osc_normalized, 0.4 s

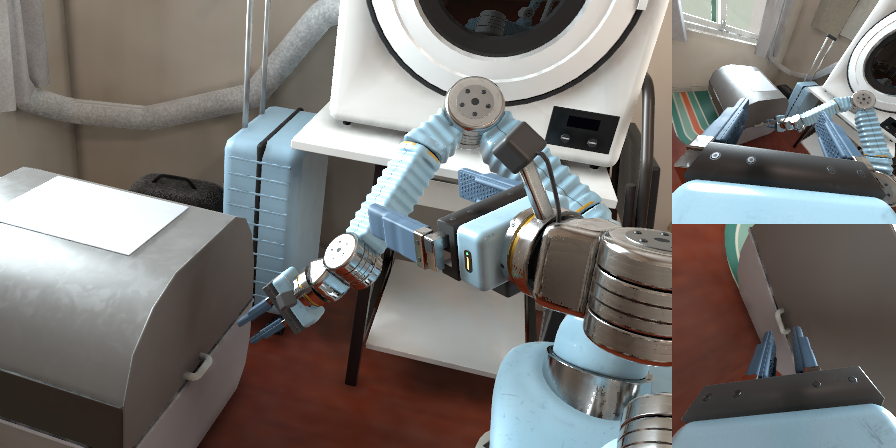R 622 -121 372, 70 10 -71, 72 -16 68, 26. L 351 204 809, 70 -70 -16, -67 -72 19, 94. Camera 326 754 1054, 17 -87 -45, -97 -24 10

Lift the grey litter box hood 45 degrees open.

[0.275, -0.077, -0.438, -0.216, -0.124, -0.013, 0.45, 0.000, 0.000, 0.000, 0.000, 0.000, 0.000, -1.00]
